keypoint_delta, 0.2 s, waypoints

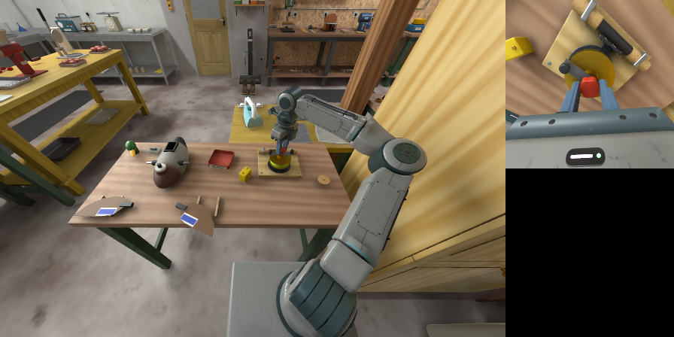R 127 483 564, -1 100 0, 74 0 68, 31. Camera 601, 0 73 68, 100 0 0

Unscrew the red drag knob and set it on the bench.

R500500500523499520477499478
